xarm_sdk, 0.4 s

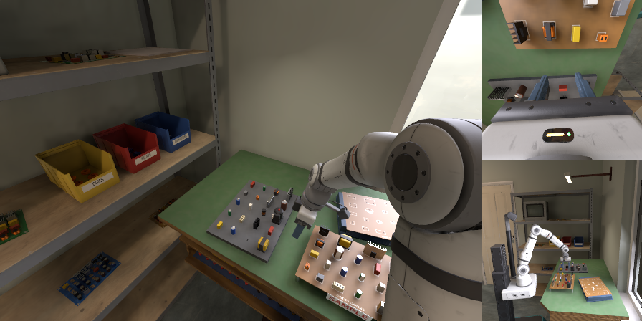R 508 130 100, 4 16 -99, -98 18 -1, 54. Base. Camera 9 177 659, 81 25 -54, 30 -96 0
arm.set_servo_cartesian([508.4, 129.7, 100.0, -179.4, 9.7, -100.4])
arm.set_gripper_position(419)
base.move(0.0, 0.0, 0.0)

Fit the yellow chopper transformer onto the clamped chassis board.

arm.set_servo_cartesian([466.7, 221.9, 88.4, -179.9, 11.5, -101.8])
